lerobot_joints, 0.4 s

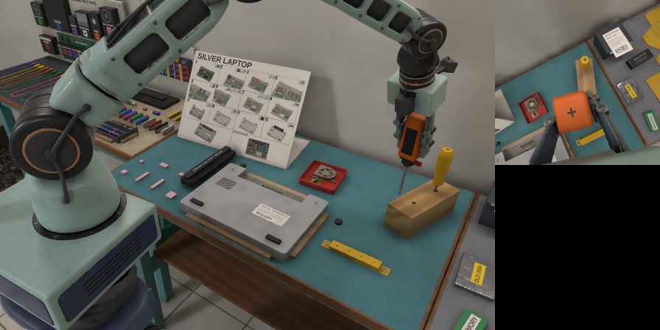R joints 46 48 6 70 5 44 -27, 573 -444 236, 32 -10 -94, -32 -95 0, 41. Torso joints 444. Base. Camera -277 -503 709, 72 41 -56, 49 -87 -2
{"j1.pos": 45.5, "j2.pos": 48.0, "j3.pos": 5.5, "j4.pos": 70.2, "j5.pos": 5.4, "j6.pos": 44.3, "j7.pos": -27.2, "grip.pos": 30, "t1.pos": 444.4, "forward.pos": 0.0, "left.pos": 0.0, "turn_left.pos": 0.0}

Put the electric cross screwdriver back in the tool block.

{"j1.pos": 43.7, "j2.pos": 52.7, "j3.pos": 1.6, "j4.pos": 61.4, "j5.pos": 5.5, "j6.pos": 47.1, "j7.pos": -19.1, "grip.pos": 23, "t1.pos": 444.6, "forward.pos": 0.0, "left.pos": -0.1, "turn_left.pos": 0.0}
